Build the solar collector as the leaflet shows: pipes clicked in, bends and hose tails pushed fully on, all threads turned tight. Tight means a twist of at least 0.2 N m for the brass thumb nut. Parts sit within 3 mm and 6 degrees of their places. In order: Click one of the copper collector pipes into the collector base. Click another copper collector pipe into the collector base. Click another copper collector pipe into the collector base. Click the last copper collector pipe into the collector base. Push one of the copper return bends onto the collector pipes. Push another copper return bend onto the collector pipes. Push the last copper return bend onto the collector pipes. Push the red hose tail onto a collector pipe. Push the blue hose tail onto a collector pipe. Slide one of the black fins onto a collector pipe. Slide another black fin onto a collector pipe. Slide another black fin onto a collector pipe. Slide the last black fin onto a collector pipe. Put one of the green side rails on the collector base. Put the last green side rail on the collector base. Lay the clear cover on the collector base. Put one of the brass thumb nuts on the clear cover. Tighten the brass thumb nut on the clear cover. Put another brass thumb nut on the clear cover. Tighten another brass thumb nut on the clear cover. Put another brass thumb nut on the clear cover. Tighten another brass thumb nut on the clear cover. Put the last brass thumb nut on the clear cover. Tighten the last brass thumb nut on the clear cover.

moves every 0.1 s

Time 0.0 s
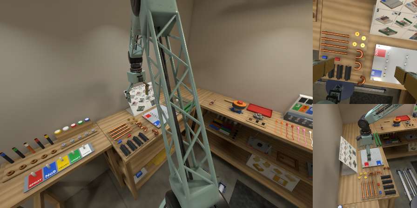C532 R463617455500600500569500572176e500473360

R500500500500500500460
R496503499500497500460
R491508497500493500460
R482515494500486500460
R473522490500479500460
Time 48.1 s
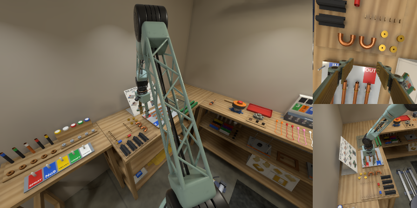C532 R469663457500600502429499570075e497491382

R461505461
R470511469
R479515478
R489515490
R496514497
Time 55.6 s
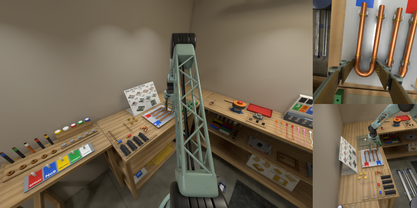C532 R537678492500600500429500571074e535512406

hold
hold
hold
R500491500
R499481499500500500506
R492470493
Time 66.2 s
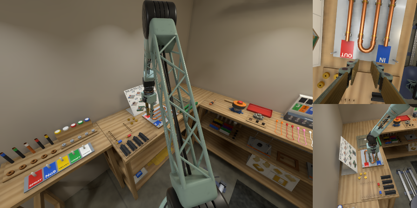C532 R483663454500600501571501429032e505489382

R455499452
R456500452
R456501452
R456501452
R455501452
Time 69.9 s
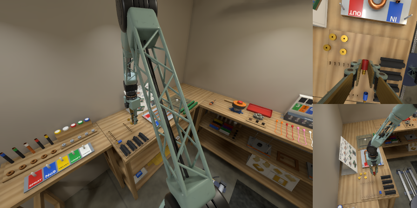C532 R455662434499600498571499430018e487484370

R532502558
R532501557
R531501557
R531502555
R529504552
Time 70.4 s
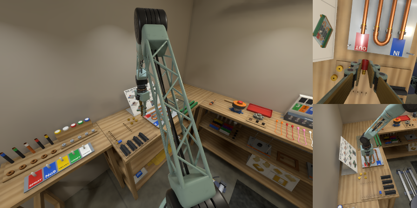C532 R471662464499600497571499430018e497495385

R524508543
R518510533
R511513519
R504513507
R501509501
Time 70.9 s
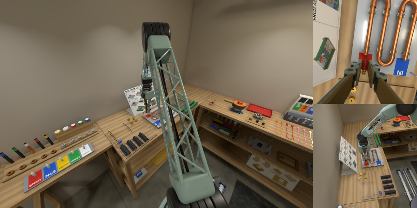C532 R479667478499600499571499430018e501503395

R500503500
hold
hold
R500504500
R500507500
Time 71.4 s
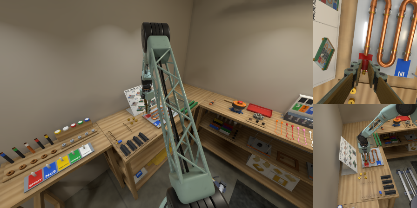C532 R479668478500600500571500430018e501504395

R501512501
R501514501
R501515501
R501514501501501500500
R502511501
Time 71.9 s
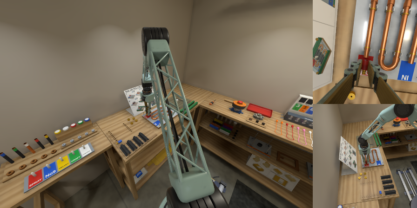C532 R479675479500600500571500429018e501508398

R502508502
R503505503
R504502504
R505501505
R506501505
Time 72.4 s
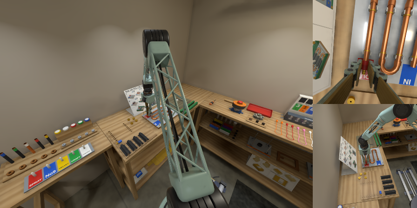C532 R481678481500600500571500429018e501510400

R505500505
R505500504
R503501503
R501501502500500500513
hold
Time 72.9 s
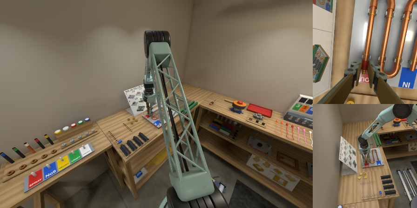C532 R483678482500600500571500429018e503510401

R501500501
hold
hold
hold
hold
hold
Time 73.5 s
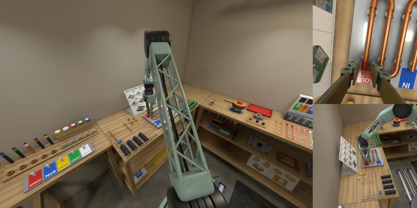C532 R483678483500600500571500429032e503510401

R499491500
R498481498
R493470490
R487467479
R477474464
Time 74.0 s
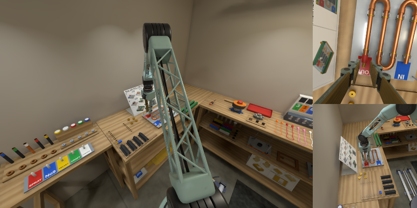C532 R480667478499600501570501429032e502502394

R470486453
R465496448
R465498446
R466500447498499500500
R466500447
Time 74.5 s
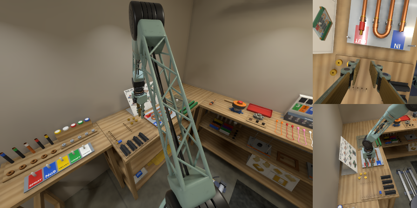C532 R463663451500600502571501429032e492489378

R465500447
R465500446
R465501446
R465501447
R465501447
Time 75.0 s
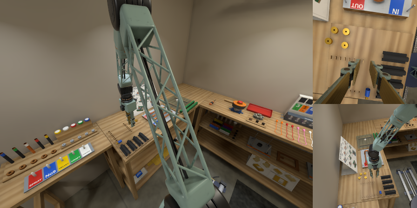C532 R445663423500600502571501430032e480482363

R465501447
R467502449
R470505453
R475510463
R482514473
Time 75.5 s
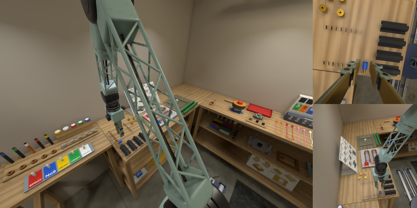C532 R430665397501600502571501430032e468479350

R491516486
R497514495
R500508500
R500503501
hold
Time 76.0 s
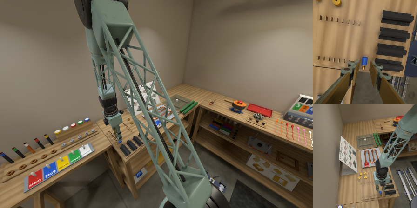C532 R427670393500600500571500430032e464482351

hold
R500508501
R499516501
R499522501
R500522500
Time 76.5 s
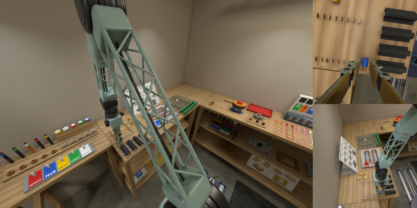C532 R427676394500600500571500430032e462486355

R500517500
R500512500500500501468
R500505500
hold
hold
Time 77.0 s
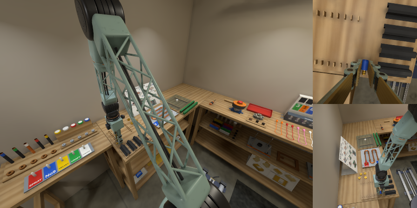C532 R427682394499600499571500430019e459489358

R500500500
hold
hold
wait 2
R500492500
R500481501
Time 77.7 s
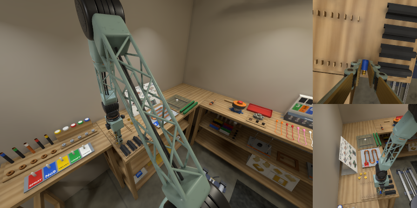C532 R427681394499600500571500430018e460488357

R504467503
R510461507
R525464517
R538475527
R547488534
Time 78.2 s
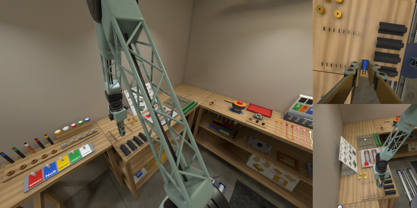C532 R436664401498600500571501430018e474478353

R550496535
R551500536501500498500
R551501536
R551501536
R551501536
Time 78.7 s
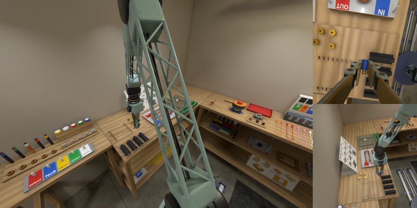C532 R463662420498600499571501430018e491478364

R550501535
R550501536
R551501536
R550501536
R548503533
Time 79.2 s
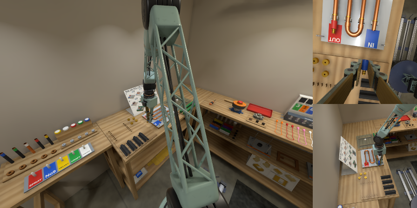C532 R488662440498600499571501430018e507482374

R544504531
R537507526
R528510519
R515513511
R505512504
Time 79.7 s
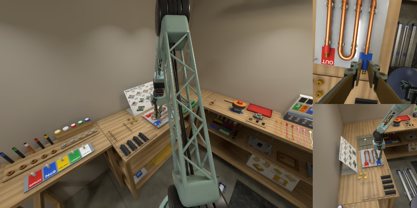C532 R505666452498600499571500430018e517487382

R500509500
hold
hold
hold
R500503501
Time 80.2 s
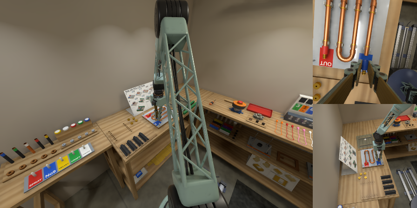C532 R505668452500600500571500430018e516488383

R500506501500501500500
R501511501
R501513500
R501515501
R501514501
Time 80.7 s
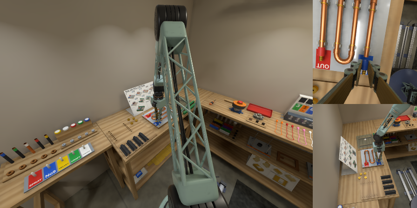C532 R506674452500600500571500429018e516491387

R501512502
R502508502
R503505503
R504502504
R505500505
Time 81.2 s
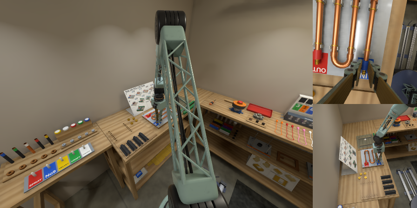C532 R507678454500600500571500429018e517494390

R506500505
R505500506
R504500505
R503500504
R502500502500500500513
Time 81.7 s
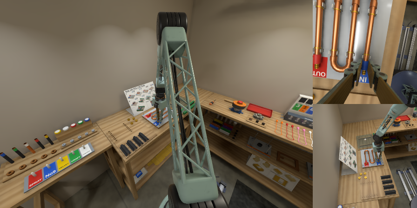C532 R509678456499600499571500429018e518495391

hold
hold
hold
hold
hold
hold
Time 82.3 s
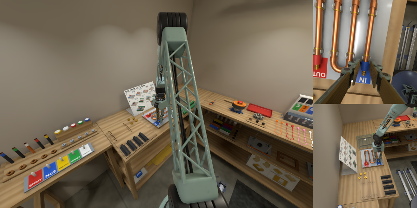C532 R510678456499600499571500429032e518495391

hold
R500491500
R499481499500498500500
R494471492500490500500
R487469483500481500500
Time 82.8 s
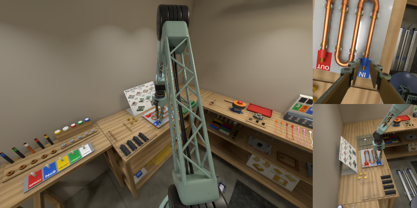C532 R508669454499600500577500437032e518491386

R479475473500473500500
R474485466500468500500
R472495463499466499500
R471498461499465500500
R471500463499466500500
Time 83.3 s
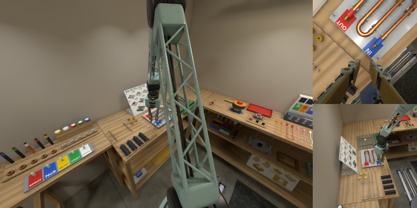C532 R494663435500600501600500492032e510480373

R471501462498466500500
R471500462498466501500
R471501462498467501500
R473503463498468501500
R474505466498470501500
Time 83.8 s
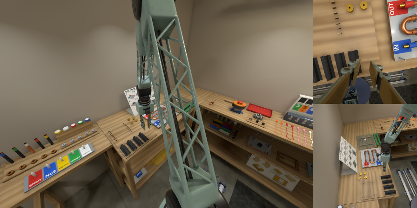C532 R480664415501600501586499551032e500475363

R480509472498475501500
R485513480499480501500
R491516490499488501500
R497513497499495501500
R500508500
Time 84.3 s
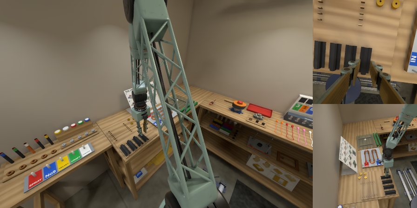C532 R474670408500600500570500571032e494477363

hold
hold
hold
R500508500
R500516500
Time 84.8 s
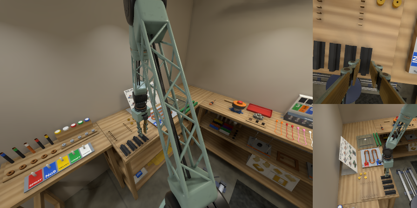C532 R474673408500600500571500571032e493479365

R499522501500499500500
R500521500
R500517500
R500511500500500500468
R500505500
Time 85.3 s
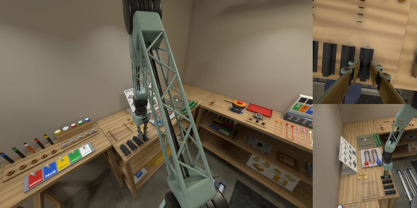C532 R474681408500600499570501572031e490485372

R500502500
hold
hold
hold
hold
hold
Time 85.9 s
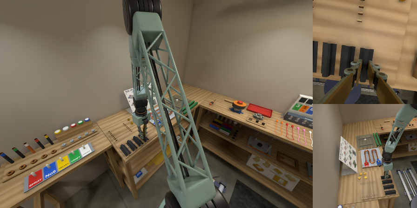C532 R474682408500600500570500572019e490486373

R500491500
R500479501500502500500
R502464507500508500500
R505458517500515500500
R511465535499522500500
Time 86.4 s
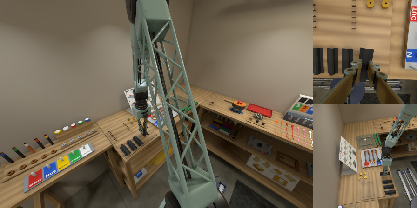C532 R476666413500600500580500560019e495477364

R515478552499527500500
R517492563499530500500
R518497564500530499500
R519500565502530499500
R519502564503530499500
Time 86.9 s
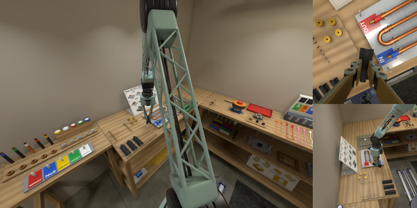C532 R484662445499600497600501510019e504484375

R519501564503530499500
R519502565503529499500
R519501565503529499500
R519502564503530499500
R518502562503529499500
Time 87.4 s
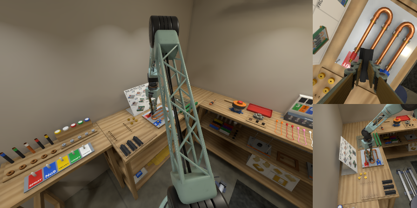C532 R494662479500600497590499457019e510498392

R517504559503527499500
R515507550503522499500
R511510539503517500500
R506512523503511500500
R503513509502506500500
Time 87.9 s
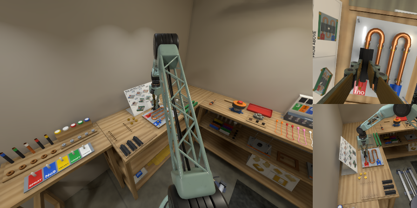C532 R499666499499600498572499431019e514513404

R500509502
hold
hold
hold
R500504500500501500500
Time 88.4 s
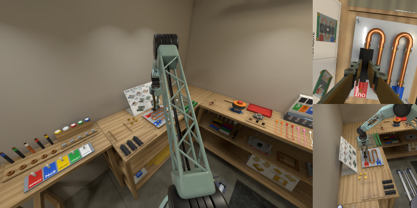C532 R499668499500600499571500430019e514513405

R500507499501501500500
R500511500
R500513500
R500514500
R500513499
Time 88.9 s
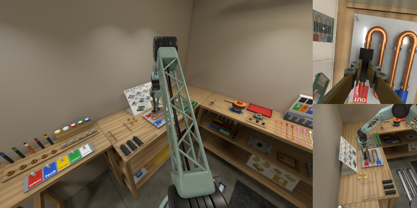C532 R499674499500600500571500429019e513516407

R500510500
R500509500
R500506500
R500504500500500500513
R500502500
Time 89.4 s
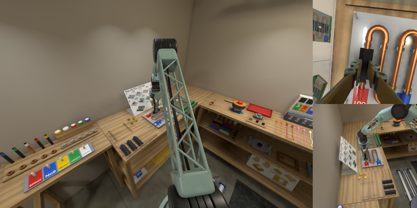C532 R499678499500600500571500429020e513518408

hold
hold
hold
R500501500
hold
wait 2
